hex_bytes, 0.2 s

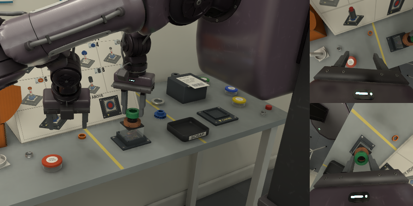R -29 490 984, 1 100 0, -97 1 24, 41. L -197 483 867, -9 91 42, 98 0 21, 75. Base. Camera 594, 3 42 91, 100 -7 0

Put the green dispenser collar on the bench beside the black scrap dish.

8088017AB800800800C36800800800800800800517800800800
